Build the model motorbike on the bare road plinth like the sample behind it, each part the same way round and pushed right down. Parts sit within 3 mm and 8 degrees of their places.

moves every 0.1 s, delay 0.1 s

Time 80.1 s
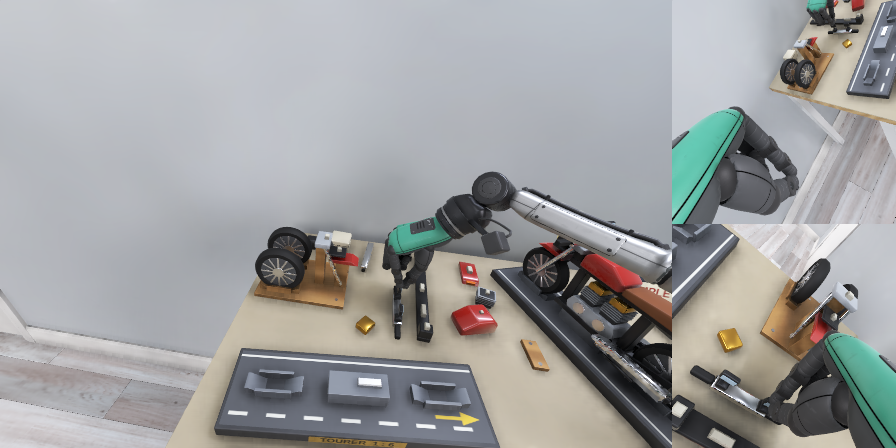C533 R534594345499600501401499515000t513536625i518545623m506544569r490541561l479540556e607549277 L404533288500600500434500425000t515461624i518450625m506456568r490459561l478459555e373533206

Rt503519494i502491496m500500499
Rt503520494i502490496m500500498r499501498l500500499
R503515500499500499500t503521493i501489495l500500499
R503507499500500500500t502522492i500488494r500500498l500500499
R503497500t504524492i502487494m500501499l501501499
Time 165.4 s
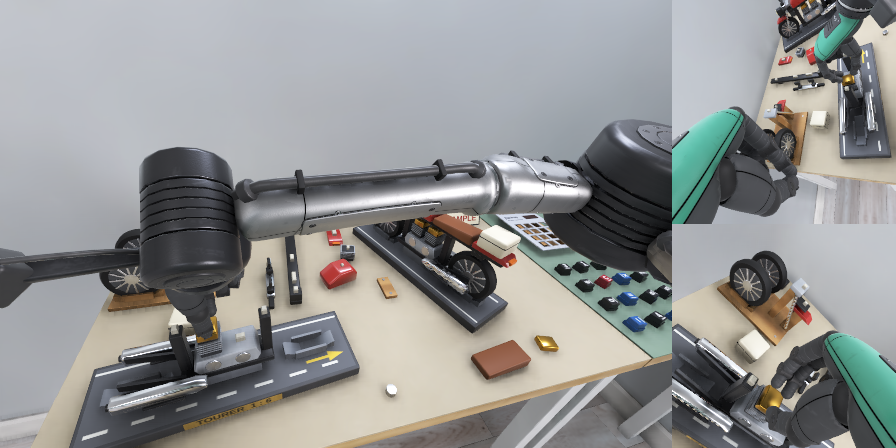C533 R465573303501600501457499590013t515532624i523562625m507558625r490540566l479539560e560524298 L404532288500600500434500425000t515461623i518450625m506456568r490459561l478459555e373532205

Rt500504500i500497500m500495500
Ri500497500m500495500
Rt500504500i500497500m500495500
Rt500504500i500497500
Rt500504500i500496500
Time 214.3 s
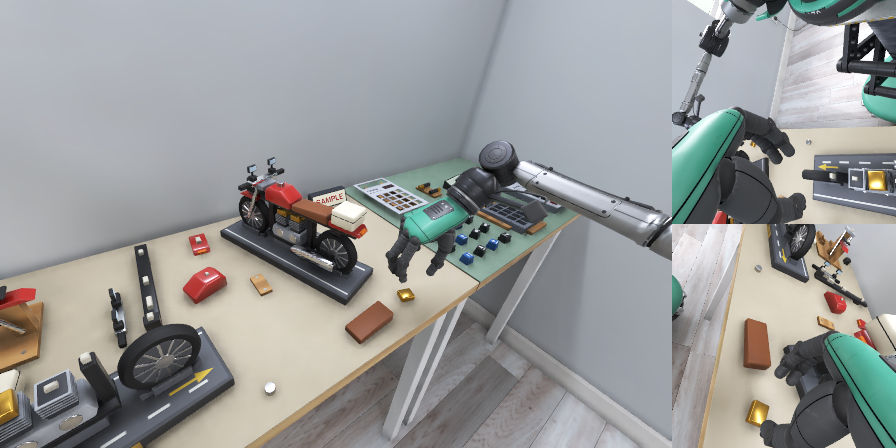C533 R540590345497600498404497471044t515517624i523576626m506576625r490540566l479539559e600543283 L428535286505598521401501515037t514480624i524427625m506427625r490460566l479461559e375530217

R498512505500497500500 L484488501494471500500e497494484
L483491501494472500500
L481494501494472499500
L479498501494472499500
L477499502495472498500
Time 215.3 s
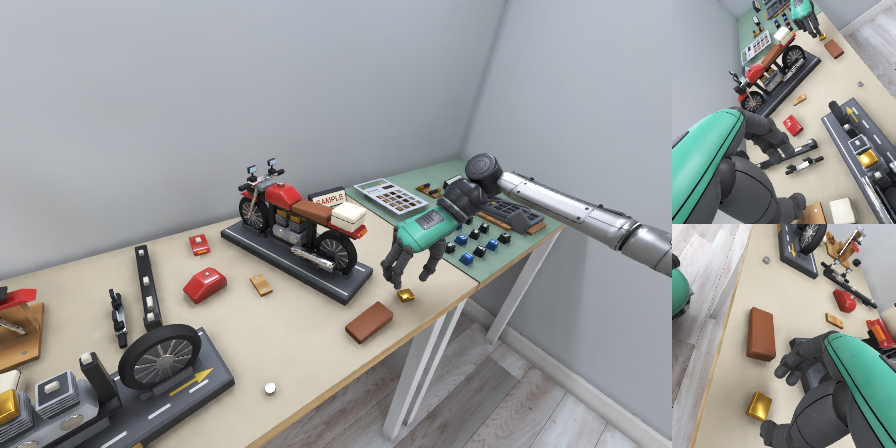C533 R539593347497600498405497468044t515517624i523576626m506576625r490540566l479539559e598544284 L406533287500600501432501426037t514480624i524427625m506427625r490460566l479461559e373530203

L493505500
L498501500500499500500
hold
hold
R500510499
R500520499501499500500
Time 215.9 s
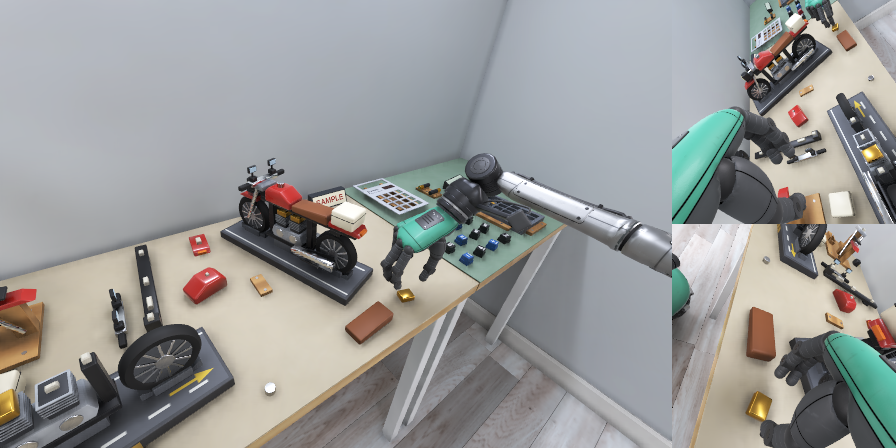C533 R539595347497600498405497468044t515517624i523576626m506576625r490540566l479539559e598544284 L404534287500600500434500425037t514480624i524427625m506427625r490460566l479461559e373531202

R500523499
R500519500
R501511500
R500503500
hold
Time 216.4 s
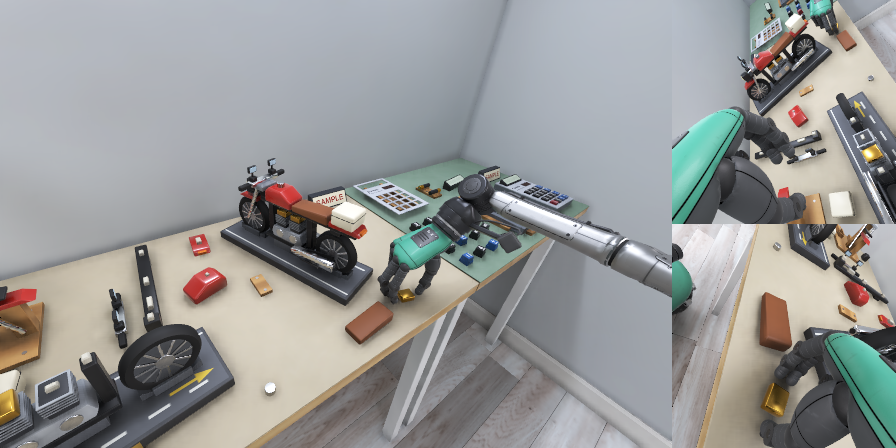C533 R539602347497600499406497467044t515517624i523576626m506576625r490540566l479539559e598547285 L404534287500600500434501425037t514480624i524427625m506427625r490460566l479461559e373531202

Rt500503500i500496500m500497500
Rt500505500i500494500m500495500
Ri500494500m500495500
Rt500505500i500494500m500495500
Rt500505500i500494500m500495500
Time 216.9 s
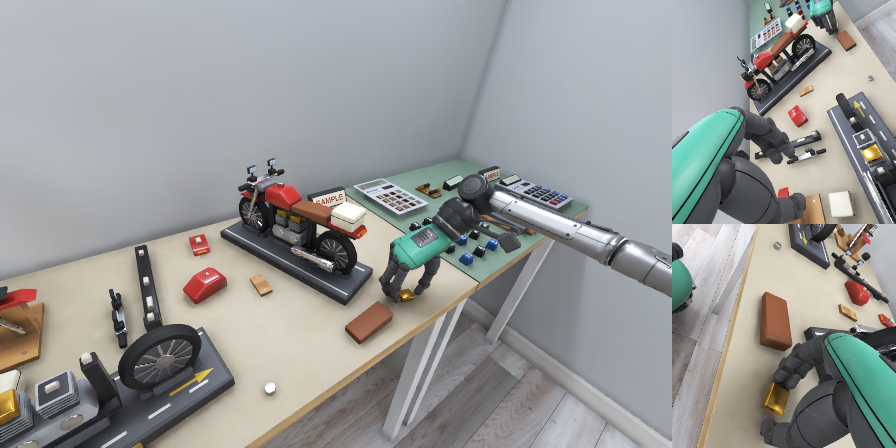C533 R539602347498600499406498467035t515519625i523568626m506570625r490540566l479539559e598547285 L404534287500600500434500425037t514480624i524427625m506427625r490460566l479461559e373531202

Rt500505500i500494500m500495500
Rt500506500i500494500m500495500
Rt500506500i500494500m500495500
Rt500507500i500493500m500495500
Rt500502500i500498500m500495500 L500500500
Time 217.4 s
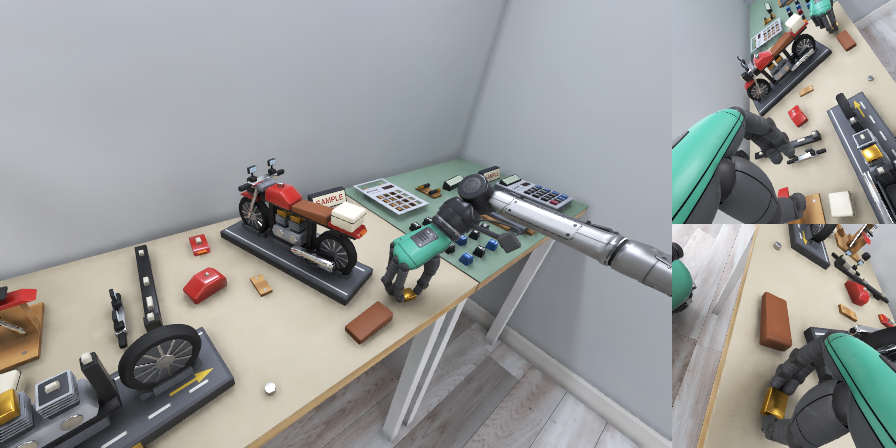C533 R539602347498600499406498467025t515522625i524561626m506563626r490540566l479539559e598547285 L404534287500600500434500425037t514480624i524427625m506427625r490460566l479461559e373531202

Rt500504499i500497499m500499500
Rt501511498i499494498m500497499r500500499
Rt501518496i499491497m500495497r500500497l500500498
Rt502523494i498489496m500492496l501500497
Rr500500497
Rr500500497l501501497
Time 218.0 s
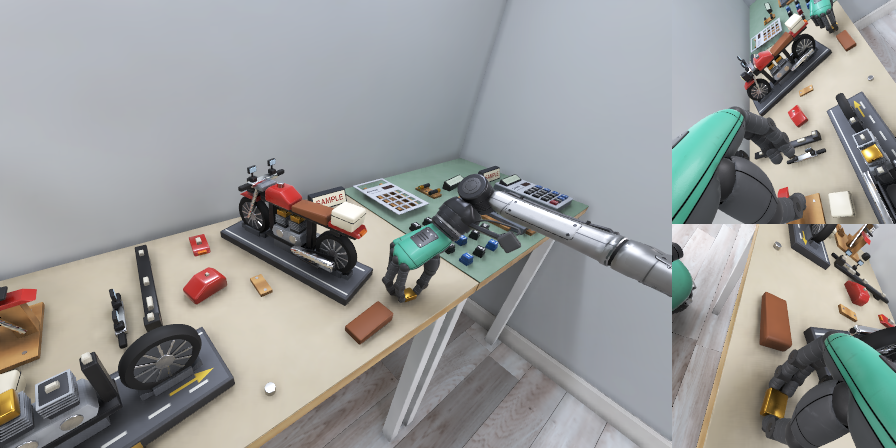C533 R539602347498600499406498467023t515523625i524560626m507561625r490540563l479539557e598547285 L404534287500600500434500425037t514480624i524427625m506427625r490460566l479461559e373531202

R500501499t502521495r500500497
R500496499r500500497l500500498
R500489500r500500497l500500498
R500482500e502491500
R500481499
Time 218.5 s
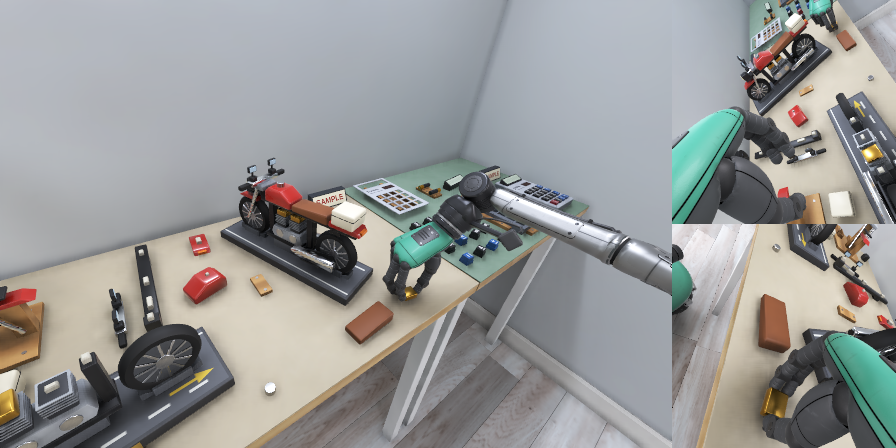C533 R539599347497600499406497467023t515523625i524560626m507561625r491540559l479539553e598545284 L404534287500600500434500425037t514480624i524427625m506427625r490460566l479461559e373531202

R500488499r499501498l500501498
R500495500
hold
Rr500502499l500501499
R500498500
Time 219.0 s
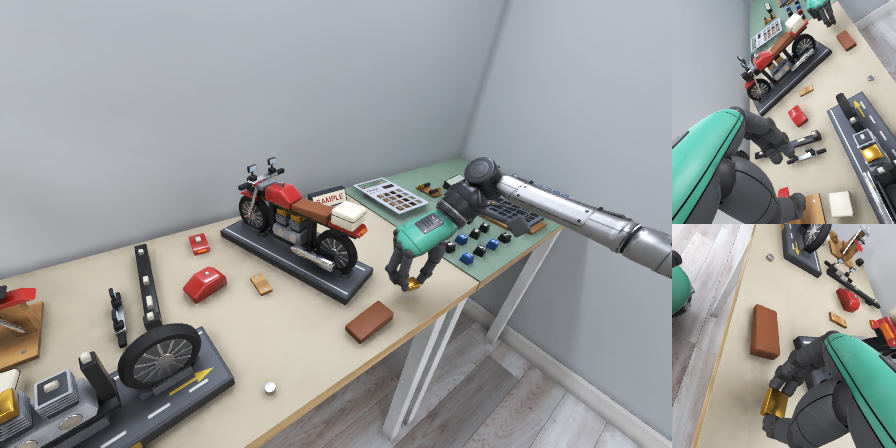C533 R539595346497600499406497467023t515523625i524560626m507561625r490541556l478541551e599544284 L404534287500600500434500425037t514480624i524427625m506427625r490460566l479461559e373531202

R500488500
R500475500
R500460499
R498449498500501500500
R491444495500504500500e500481500
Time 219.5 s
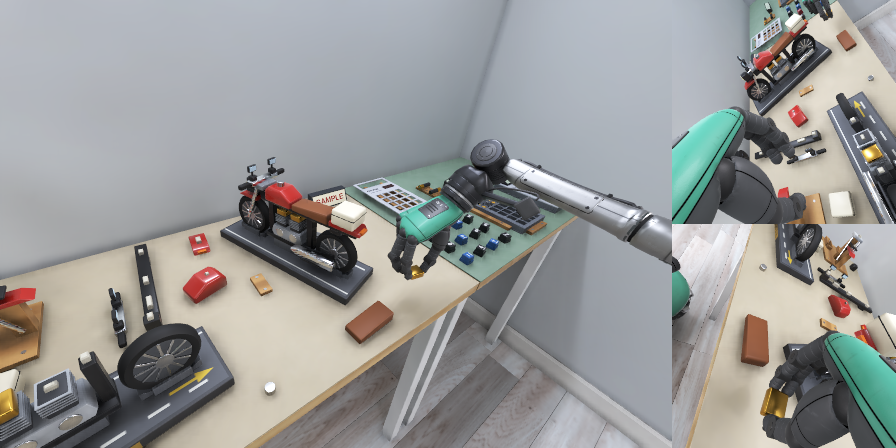C533 R539579346497600499405497468023t515523625i524560626m507561625r490543556l478541551e599540284 L404534287500600500434500425037t514480624i524427625m506427625r490460566l479461559e373531202

R483448490499507500500e501481498
R470461483499510500500e504487495
R458476477500513501500e504492497
R452489473500514501500t504521495e504496497
R451496472500515501500e501497499
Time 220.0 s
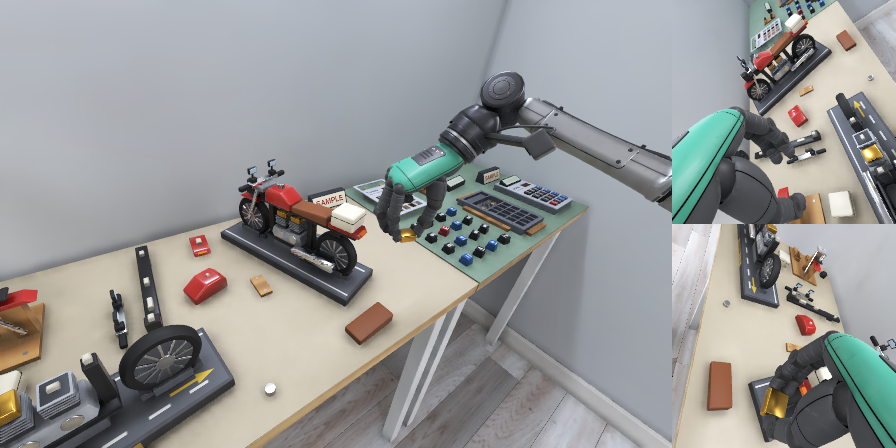C533 R524561338497600500401497485023t515523625i524560626m507561625r490543556l478541551e600533283 L404534287500600500434500425037t514480624i524427625m506427625r490460566l479461559e373531202

R451499472500515500500e498496501
R451500471500516501500e494494504
R451501472499517501500e490493507
R451500473500517501500e484489510
R451500473500517501500
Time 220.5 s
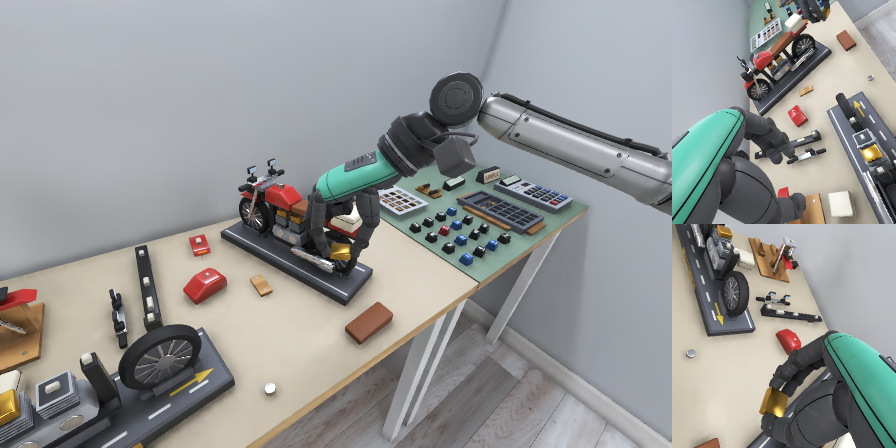C533 R498562323498600500401498514023t516523625i524560626m507561625r490543556l478541551e596529286 L404534287500600500434500425037t514480624i524427625m506427625r490460566l479461559e373531202

R451499472500517501500
R452500472500517501500
R452500472500517501500t501521494m499493497e462480514
R451500472500517501500e456479513
R451499472500517500500e450479511
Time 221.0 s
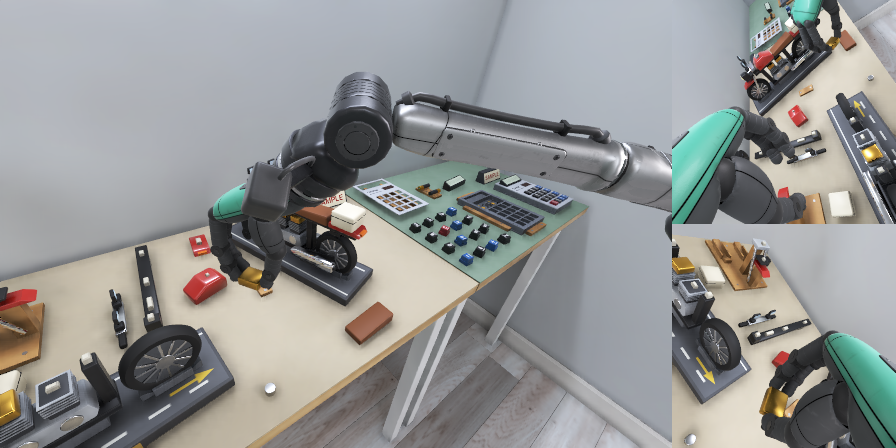C533 R471562309497600502410497544022t516523625i524560626m507561625r490543556l478541551e577520294 L404534287500600500434500425037t514480624i524427625m506427625r490460566l479461559e373531202

R450499472500516500500e444481508
R450500472500515501500e441482503
R450502472500514501500e439486498
R451503472500513501500e438487492
R457512474500512501500
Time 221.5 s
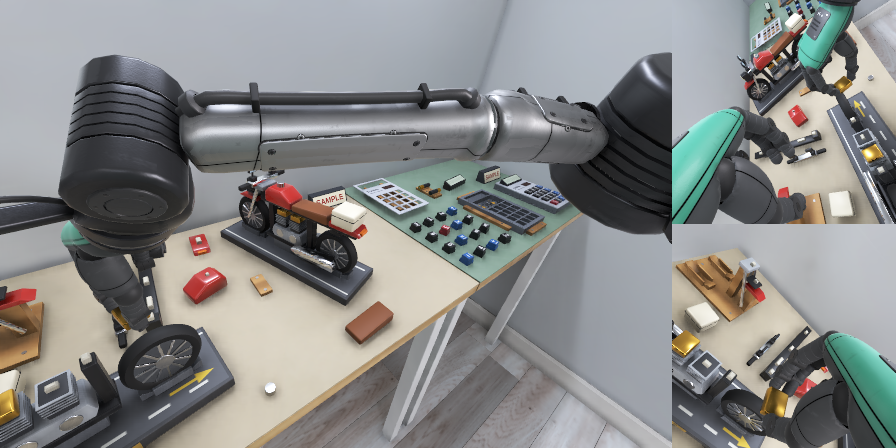C533 R442563293498600503428497569022t515524625i524560626m506562625r490543556l478541551e545511294 L404534287500600500434500425037t514480624i524427625m506427625r490460566l479461559e373531202

R465518479500509501500
R479524487500505500500
R491523495
R498514499
hold
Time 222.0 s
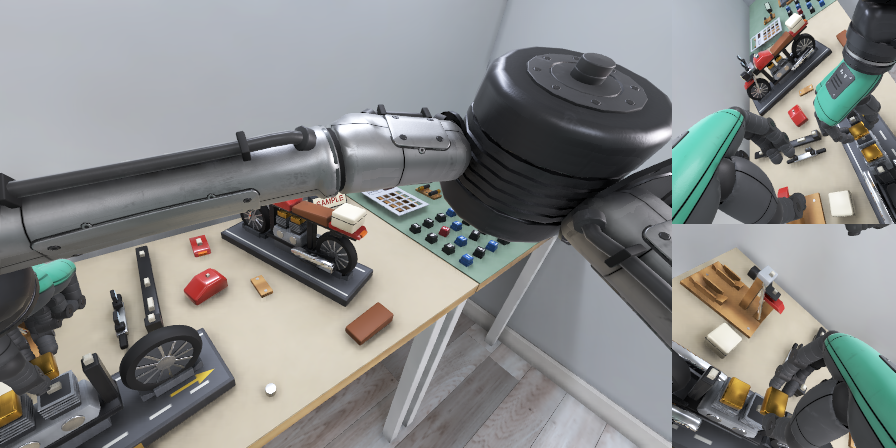C533 R431573287498600503435496575022t515524625i524560626m506562625r490543556l478541551e530515292 L404534287500600500434500425037t514480624i524427625m506427625r490460566l479461559e373531202

hold
hold
R501500500
R502502500500500501500
R502504501500501501500
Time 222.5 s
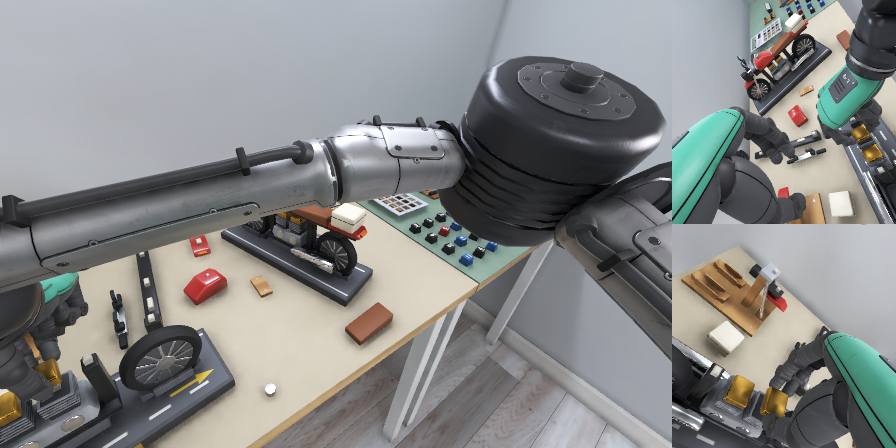C533 R432574287497600503434496575022t515524625i524560626m506562625r490543556l478541551e531515293 L404534287500600500434500425037t514480624i524427625m506427625r490460566l479461559e373531202

R501505501
R500505500
R500504499
R500503499e500497499
R500503500
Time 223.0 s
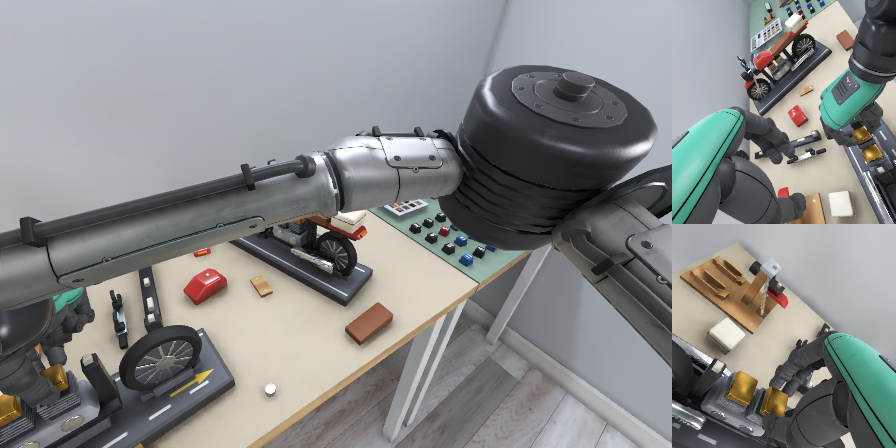C533 R432576287497600503435495576022t515524625i524560626m506562625r490543556l478541551e531516293 L404534287500600500434500425037t514480624i524427625m506427625r490460566l479461559e373531202

R501502500
hold
hold
R500502500t501523494i498486495m499490496
R500503500t502529491i497483494m499487495
R501505500t503531490
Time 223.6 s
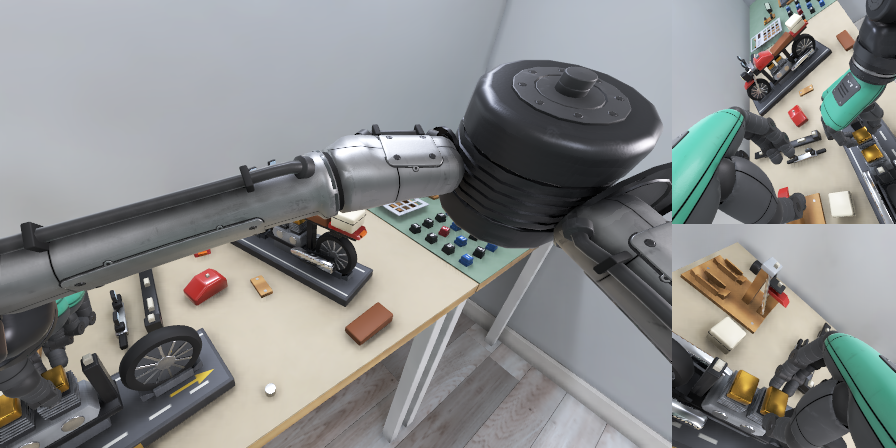C533 R432577287497600504435495576022t515524624i524560626m506562625r490543556l478541551e531516293 L404534287500600500434500425037t514480624i524427625m506427625r490460566l479461559e373531202

R501506500
R500506500i497482493m500487494
R500506500
R501506500
R501507500
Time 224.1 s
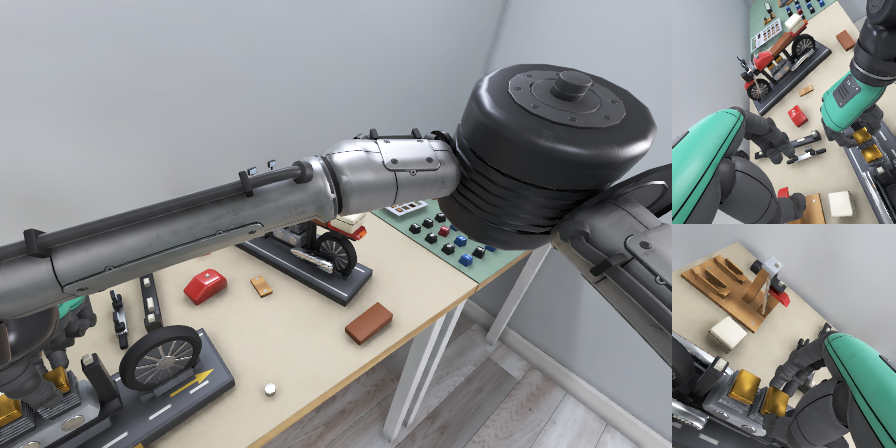C533 R432578287497600504435495576022t515524625i524560626m507561625r490543556l478541551e530516293 L404534287500600500434500425037t514480624i524427625m506427625r490460566l479461559e373531202

hold
hold
R501506500
R501507500
hold
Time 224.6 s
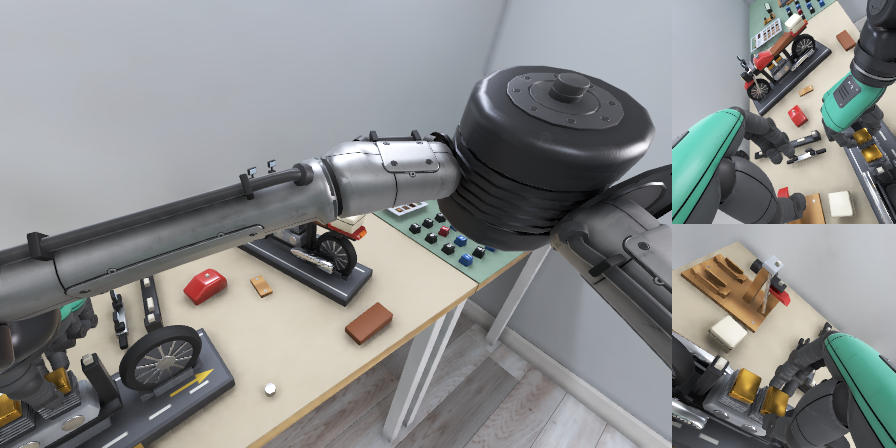C533 R432578287497600504435495576022t515524625i524560626m507561625r490543556l478541551e530516293 L404534287500600500434500425037t514480624i524427625m506427625r490460566l479461559e373531202

hold
R500504500500500500500
R500501500t502524493i498487495m499491496
R500501500t500508499i499496499m500497499
Rt500499500i500501500m500501500
Rt500499500i500501500m500501500
Rt500499500i500502500m500502500
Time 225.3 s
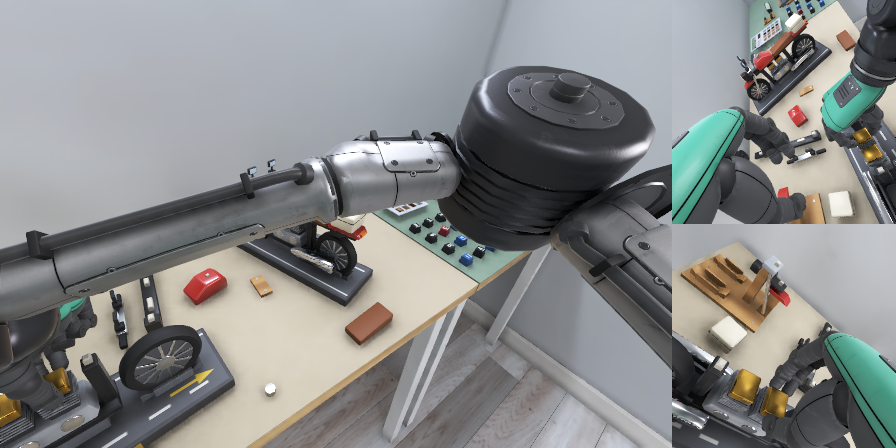C533 R432578287497600504435495576025t515522625i524562626m507563625r490543556l478541551e530516293 L404534287500600500434500425037t514480624i524427625m506427625r490460566l479461559e373531202

Rt500498500i500502500m500502500
Rt500496500i500507500m500506500r500499501l500499501
Rt500492499i500513499m500511500r500497503l501498503
Rt500496499i500511499r500498506l501498505
Rt500500499r500499504
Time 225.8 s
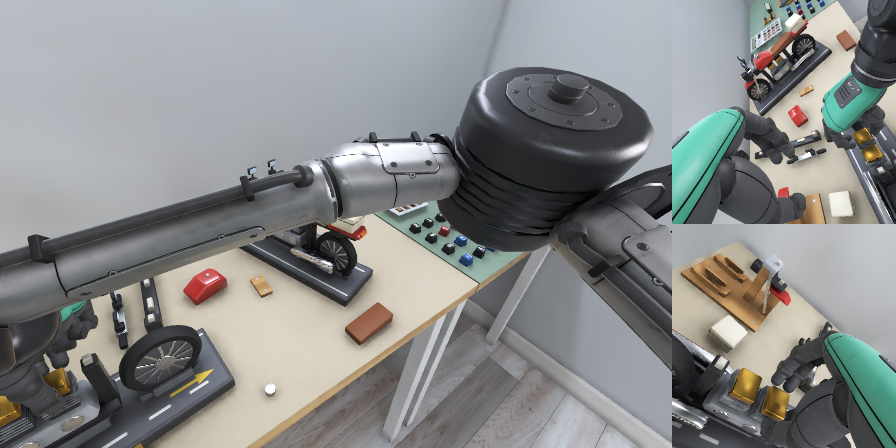C533 R432578287497600504435495576041t515516624i524572626m507572625r490540558l479540553e530517293 L404534287500600500434500425037t514480624i524427625m506427625r490460566l479461559e373531202

R500497500t500503500i500501500m499502500r500500503 L501501501t501498500i500502500m500502500
R500487500r500500502l500501503 L503508507500501501500t501495500r500500499
R504477501r500500502 L506517514500502502500t502484497i499508498m500507498r500500498l500499498
R522479506500498500500t500501500r500500502l500500503 L509527523501503503500t500497500i500502500m500501500r499500500l500499500
R541486512500496500500r500500502e546494509 L512534530501503504500t499504501i500498501m500499501r500500501l500500501
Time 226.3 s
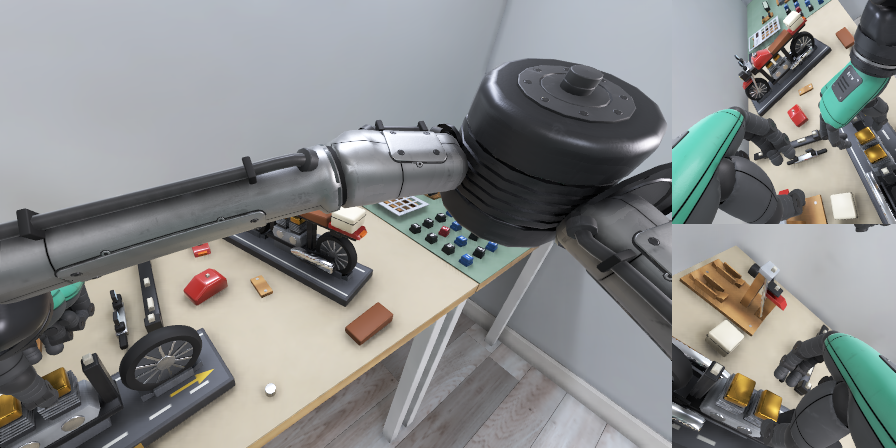C533 R433572288496600504435495576042t515518624i524575625m506575625r490540563l479540558e536514294 L406539292498600501433499426023t516470623i523433624m506432624r490460565l479461558e373532206

R553493517499495500500r500500502e559498509 L515538534501504505500i500496501
R558498519499494499500r500500502e565503505 L515539535502506506500i500498500e503503525
R560500519499494499500e568507500 L514541535502506507500t500501500e504503525
R560500518499493499500e569510493 L513540535503506507500e506503528
R560500517500493499500e568512487 L514541535503506507500
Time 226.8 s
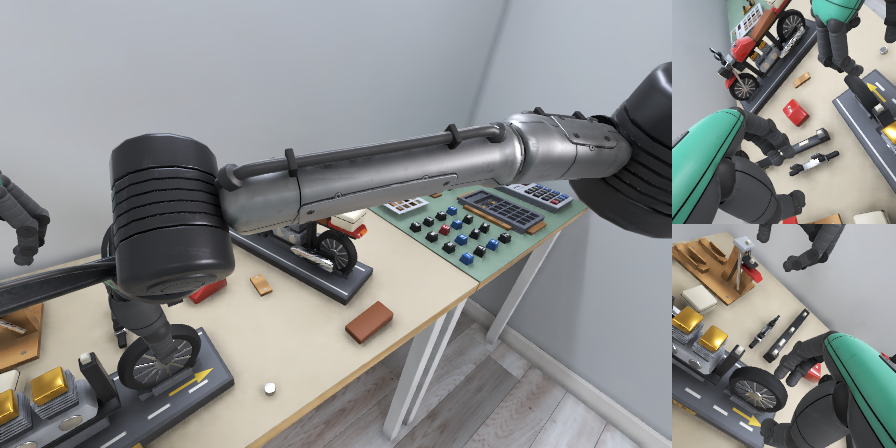C533 R466569297496600502427496568041t515518624i524575625m506575625r490540566l479539559e571515294 L414562312487599504426493434033t515477624i524429625m506429625r490460566l478461560e375533219

R560500518500493499500e566514480 L514540536503506507500
R560500518499492498500e563517472 L514541535503506507500
R559499518499492498500e558519468 L513540535503506506500
R558495518499492499500e551518464 L512537532503505505500
R557491518499493499500 L511534528503504504500
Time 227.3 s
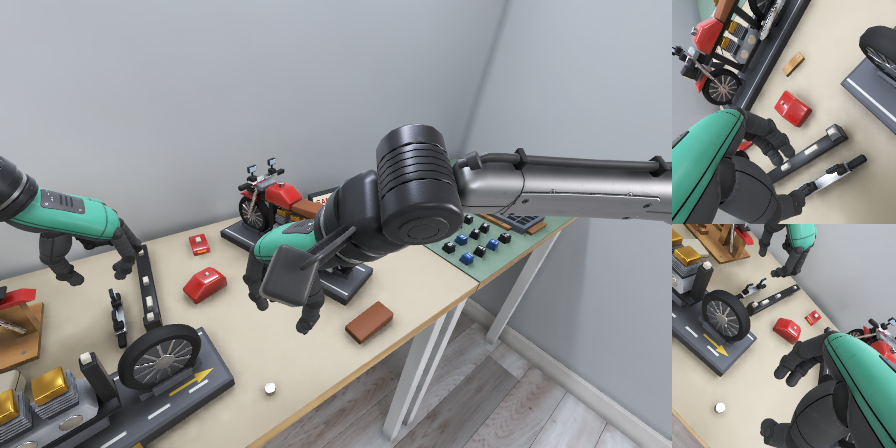C533 R498568307498600501418497556041t515518624i524575625m506575625r490540566l479539559e603525279 L421584331477597510420487442033t515477624i524429625m506429625r490460566l478461560e382538236

R555483517500493498500 L508525523503502503500
R554476516500492498500 L505519517502501502500
R550468516500492499500 L502509509501501501500
R547464515499493499500 L501503502
R546461514499494498500
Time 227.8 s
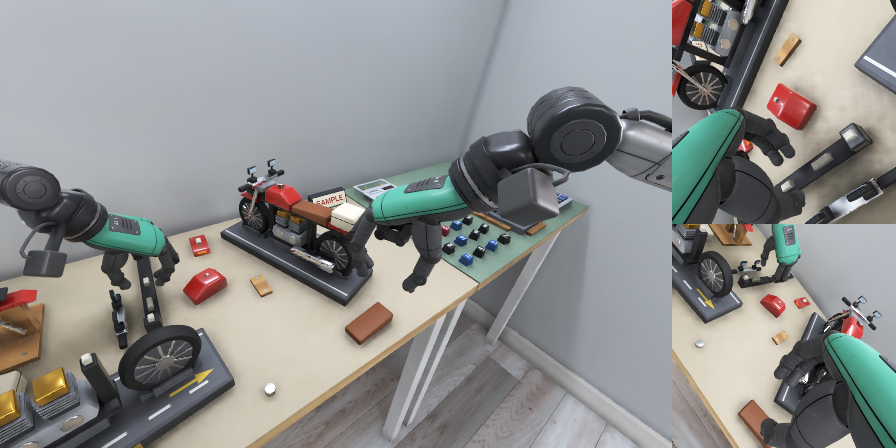C533 R523557314498600500411498546041t515518624i524575625m506575625r490540566l479539559e617531263 L423593339474596512419485444033t515477624i524429625m506429625r490460566l478461560e386542243

R546460514500494498500
R543463513500494499500
R538467512500495499500
R529473510500497499500
R520480507499498499500
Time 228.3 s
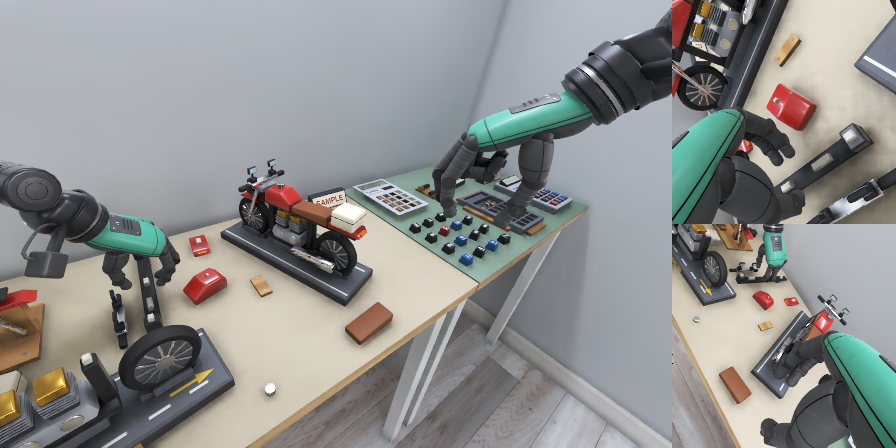C533 R547537321499600500407499536041t515518624i524575625m506575625r490540566l479539559e618530260 L423593339474596513419485443033t515477624i524429625m506429625r490460566l478461560e386542243

R510489503
R504497501500500499500
hold
R500499500
L500501500
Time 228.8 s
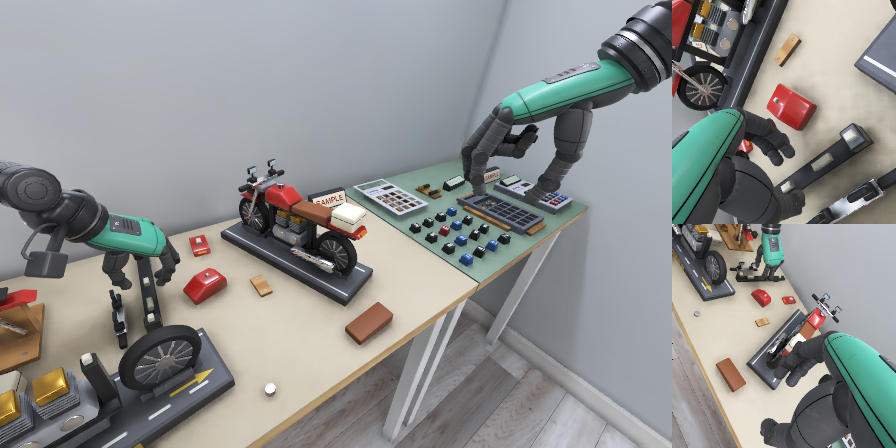C533 R550534322500600500406500535041t515518624i524575625m506575625r490540566l479539559e618529261 L423593339474596513419486443033t515477624i524429625m506429625r490460566l478461560e386542243

L500510500
L500519499
L500521499
L500518500
L500510500
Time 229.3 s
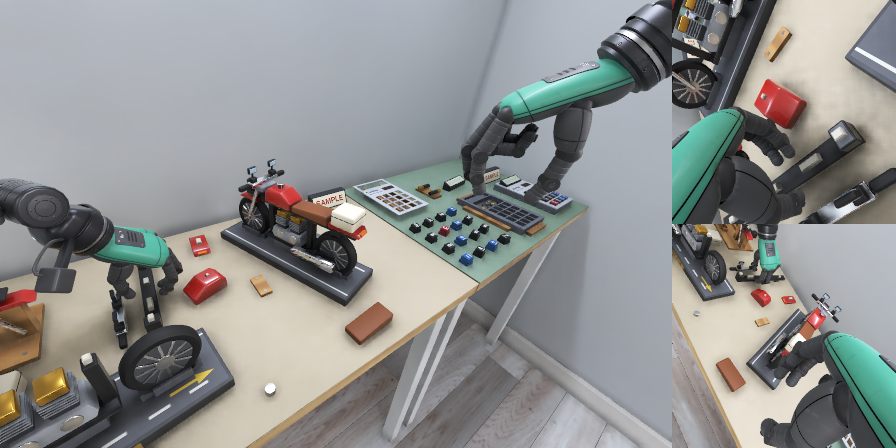C533 R550534322500600500406500535041t515518624i524575625m506575625r490540566l479539559e618529261 L424600339474596513419486443033t515477624i524429625m506429625r490460566l478461560e386545243

hold
L499503499
Lt500497500i501501501m500503500
Lt500495500i500503501m500505500
Lt500495500i500504501m500505500
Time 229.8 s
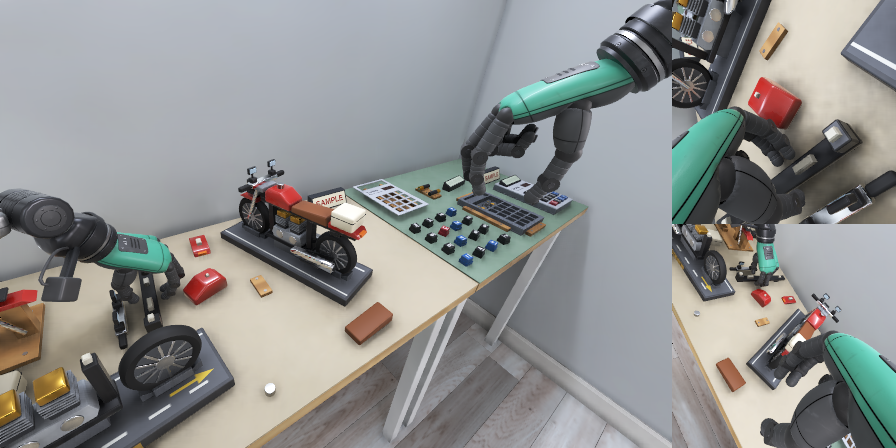C533 R550534322500600500406500535041t515518624i524575625m506575625r490540566l479539559e617529261 L424601339475596513419486443028t515475624i523432625m506432625r490460566l478461560e386545243

Lt500495500i500505500m500505500
Lt500495500i500506500m500505500
Li501506500m500505500
Lt500501500i501506500m500503500
Lt501494499i500503499m500503499r500500499
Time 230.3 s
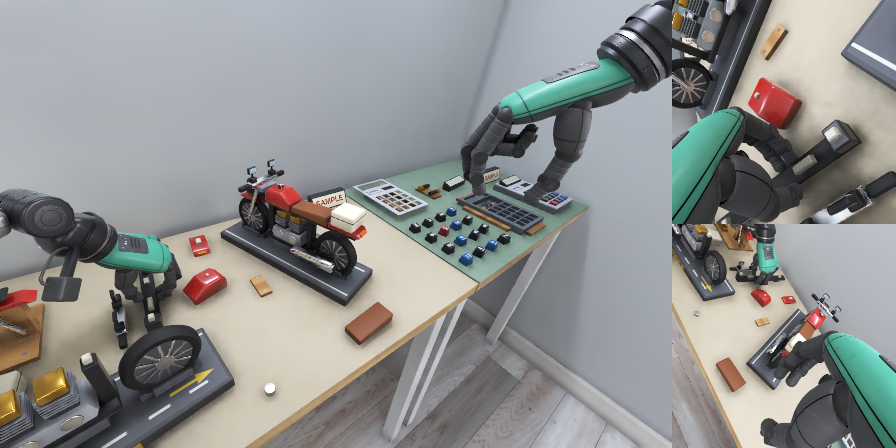C533 R550534322500600500406500535041t515518624i524575625m506575625r490540566l479539559e617529261 L424601339475596513419486443018t515471625i524438626m506438626r490460566l478461560e386545243

Lt501490497m500503498r500500498l501500498
Lt501488497i499503498m500504498r500500497
L499502499
L499496500t502491498r500499498l500499498
L499490500
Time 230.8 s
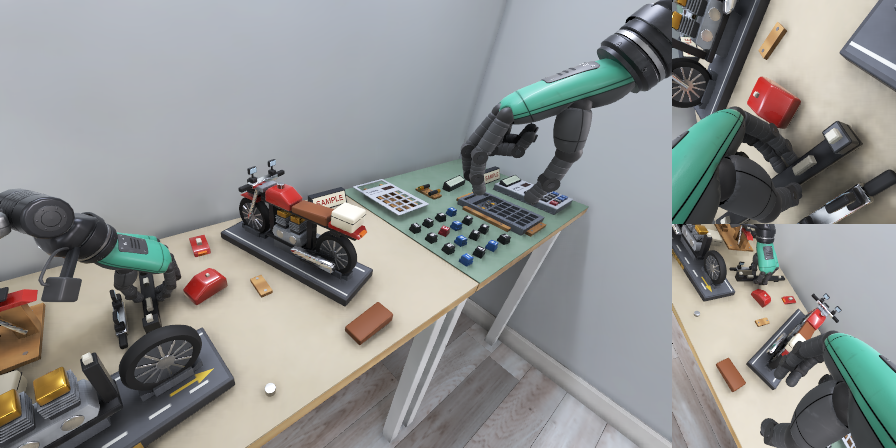C533 R550534322500600500406500535041t515518624i524575625m506575625r490540566l479539559e618529261 L424600339474596513419486443011t515466624i523439625m506440625r490460563l479460557e386545243

L500483500
L500482499t500497499i500502500
L500487500t500498499i500502500m500501500r500500499
L500495500t499505502i501498501m500500501r500501503l500501503
Lt499502502i501501501m500502501
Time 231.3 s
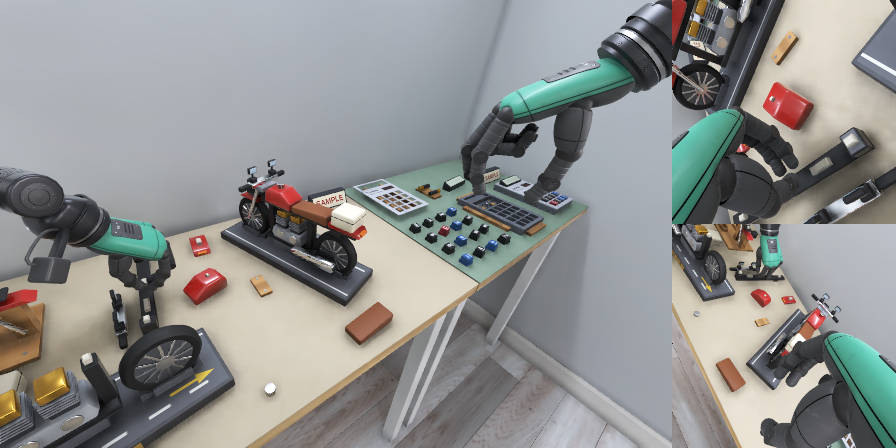C533 R550534322500600500406500535041t515518624i524575625m506575625r490540566l479539559e618529261 L423594339474596513419486443003t516461622i523442624m506442624r491460563l479460557e386543243

Lt499501502i500502501m500503501
Lt500497501i500504501m500504501
Lt500496500i500505500m500504500
L500494500t500507500i500494500m500492500
L500484500t500514500i500487500m500485500
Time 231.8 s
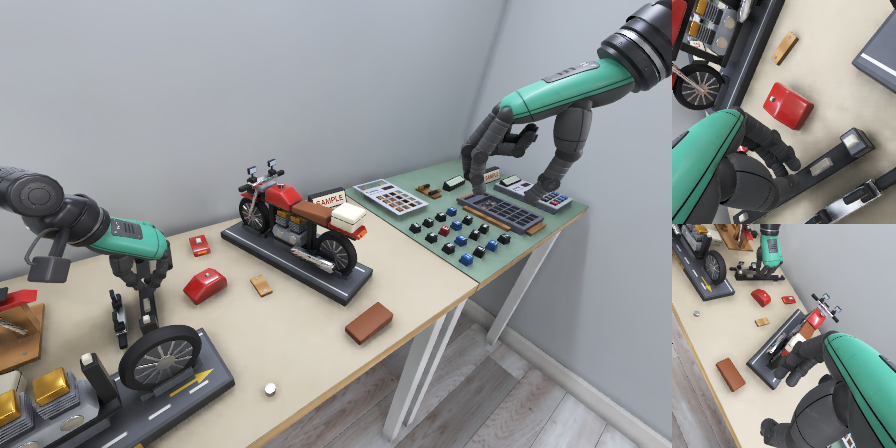C533 R550534322500600500406500535041t515518624i524575625m506575625r490540566l479539559e618529261 L423594339474596513419485443001t515461624i524445626m506445625r491460566l479461559e386543243

L500476500t500517500i500483500m500482500
L500475499m500489500
L501482499
L500492500
hold
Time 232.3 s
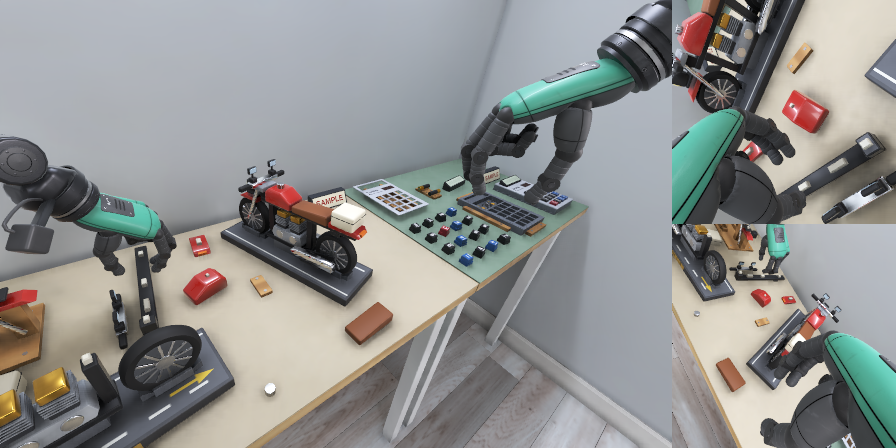C533 R550534322500600500406500535041t515518624i524575625m506575625r490540566l479539559e618529261 L423584339474596513419486443035t515478624i524428626m506428625r491460566l479461559e386540243

L500499500
hold
hold
hold
L499497500498500500500t500497500i500502500m500501500
L497490501495500499500t501489498i499506499m500505499r500499499l500500499
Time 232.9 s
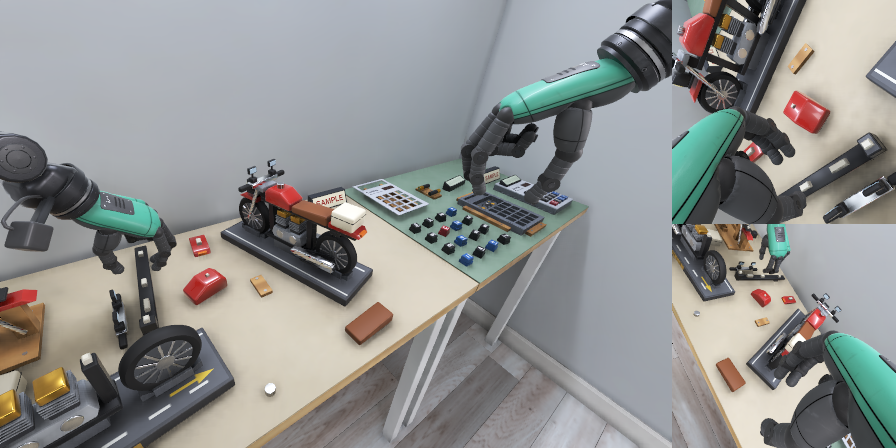C533 R550534322500600500406500535041t515518624i524575625m506575625r490540566l479539559e618529261 L424584339474596512419485443035t515478624i524428626m506428625r491460566l479461559e386539244

L496494503490501497500t500497500i500502500m500502500r499500500l500500501
L497511503484501496500t500490498i499506499m500505499r500500499l500500499
L498524503485501496500t499504501i500499500m500500501r500500501l500500501
L499528502i500498500
L499521500e502505502
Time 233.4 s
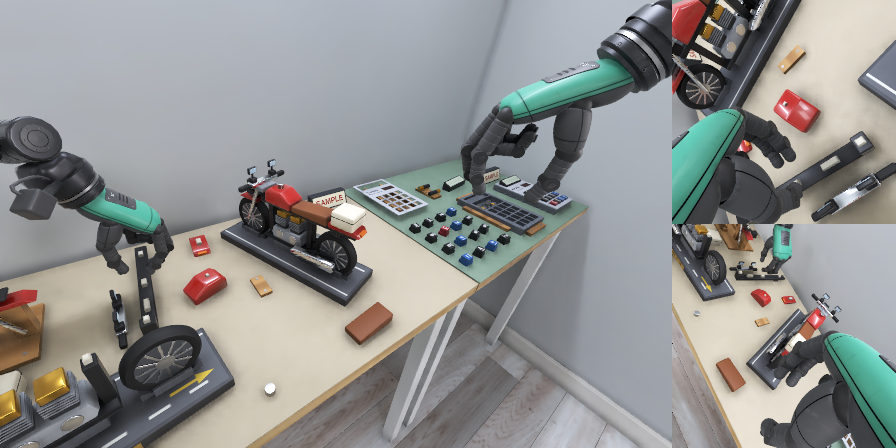C533 R550534322500600500406500535041t515518624i524575625m506575625r490540566l479539559e618529261 L422588339480598492417479449024t515471624i523433625m506432625r490460565l478461559e394542252

L500509498m500499500
L500500499
hold
hold
hold
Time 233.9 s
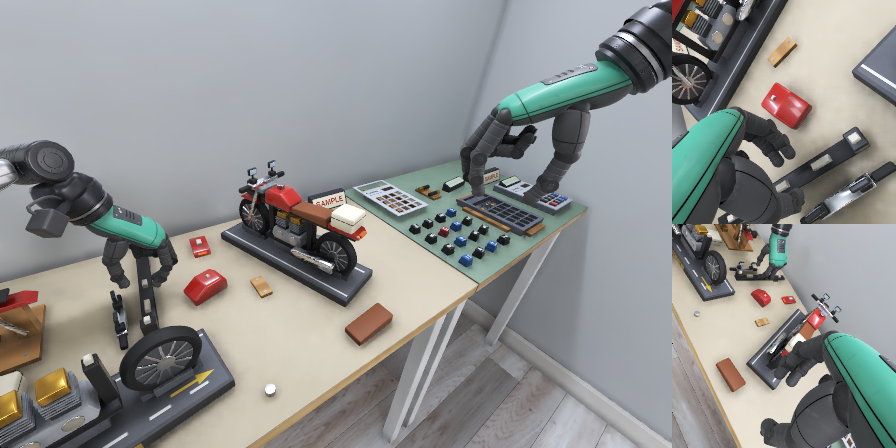C533 R550534322500600500406500535041t515518624i524575625m506575625r490540566l479539559e618529261 L422593339479598493417479449030t515475624i524431625m506431626r490460566l478461560e393542252

L500510500499500500500
L500520500
L500523500
L499519500
L500511499
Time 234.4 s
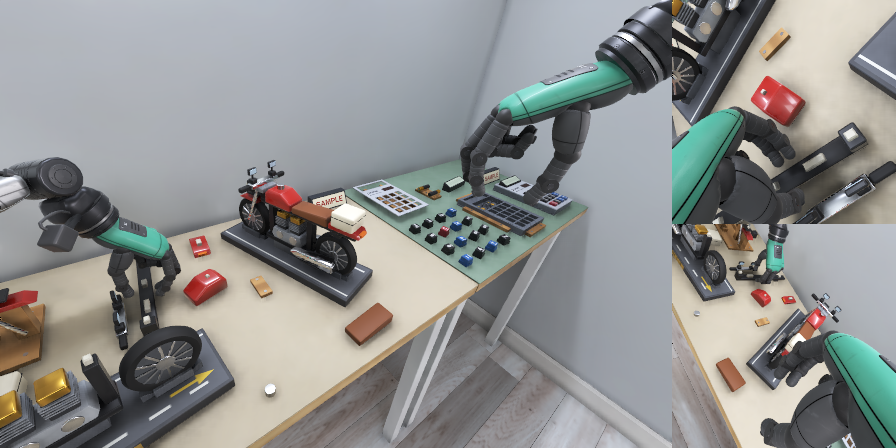C533 R550534322500600500406500535041t515518624i524575625m506575625r490540566l479539559e618529261 L422601339479597491417478449030t515475624i523431625m506431626r490460566l478461560e394546252

hold
L499502499500500501500t500494500i500503501m500506500
L499502500
Lt500494500i501504501m500506500
Lt500495500i500506500m500506500
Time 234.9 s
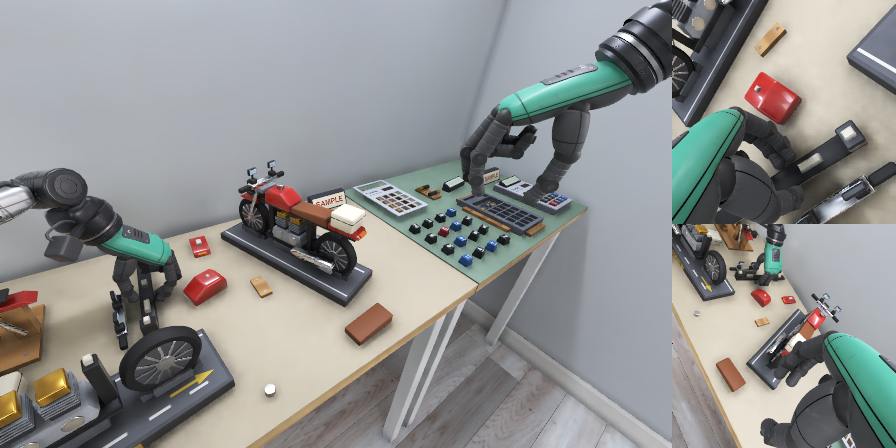C533 R550534323500600500406500535041t515518624i524575625m506575625r490540566l479539559e617529261 L422602340479598492417478449020t515470625i523435626m506436626r490460566l478461560e394546252

Lt500501500i500506500m500501500
Lt500498499i500502499m500502499
Lt501487496i499504498m500505497r500500499l501500499
Lt503477493i499508497m499509496r500500497l501500497
Lt503474490i498511496m499511495
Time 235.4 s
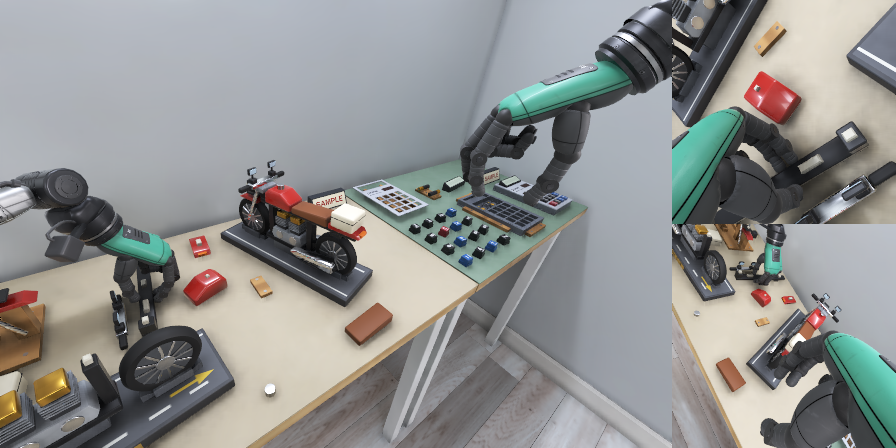C533 R550534323500600500406500535041t515518624i524575625m506575625r490540566l479539559e618529261 L422602340479597492417478449016t515469624i524438625m506438625r490460565l479461559e394546252

Lt503479493i499509497m499509496r500500497l501500497
Lr500500497l501500497
Lr500500497
L500498500r500500497l500500498
L500492500
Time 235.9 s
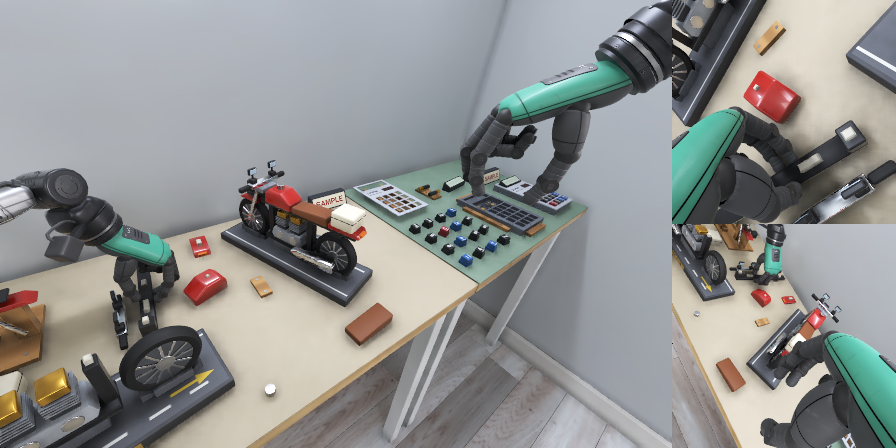C533 R550534323500600500406500535041t515518624i524575625m506575625r490540566l479539559e617529261 L422602340479597492417478449015t515469624i524438625m506438625r491460560l479461555e394546252

L500485500
L499483499t501492498i499504499m500504499r499499499l500499499
L499484499
L500491500t500498500i499503500m500501501r500498499l500499500
Lt499507504i501499502m501499503r500500507l500501507
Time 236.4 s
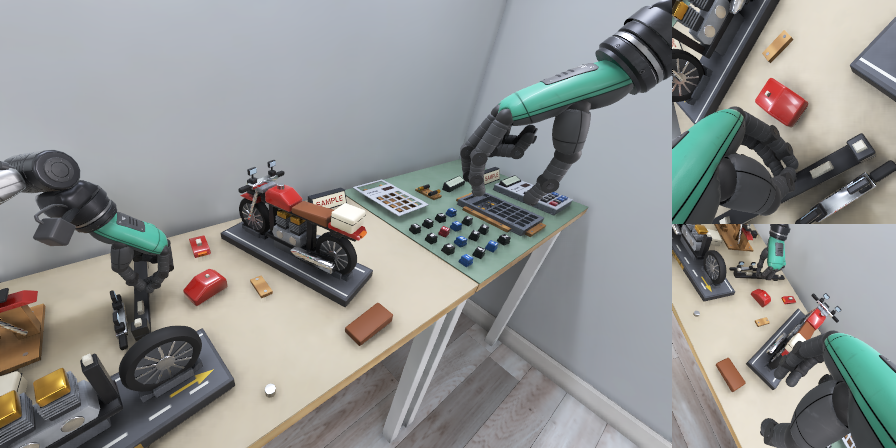C533 R550534322500600500406500535041t515518624i524575625m506575625r490540566l479539559e618529261 L422595339479597492417478449000t516454621i523444624m506446622r490459559l479460553e394543252

Lt499506504i501500502m501500503
Lt499504503i501502501m501502502r500501506
L500496500t500508501i500496500m500494500
L500487500t500513500i500489500m500488500
L500479500t500517500i500484500m500483500
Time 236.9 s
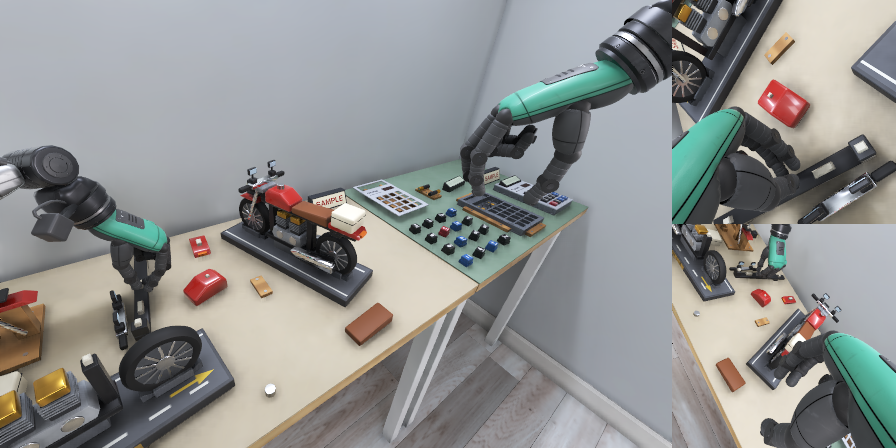C533 R550534322500600500406500535041t515518624i524575625m506575625r490540566l479539559e618529261 L422592339479597492417478449011t515466625i524440626m507440625r490460566l478461560e394543252

L500476499t500513500i500488500m500488500
L500478499
L500488500
Lm500499500
L500500500
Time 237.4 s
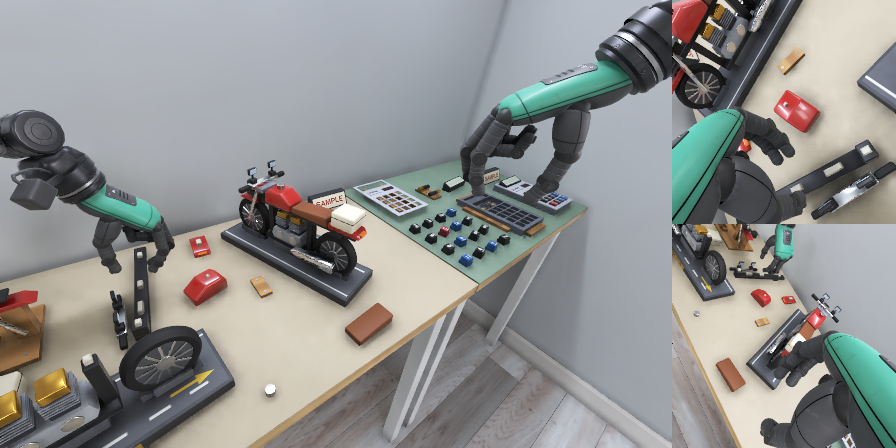C533 R550534323500600500406500535041t515518624i524575625m506575625r490540566l479539559e618529261 L422584339479597492417478449035t515479625i524428626m507428625r490460566l478461560e394540253

hold
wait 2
L500497500
L500488500
L500477500
L500469500
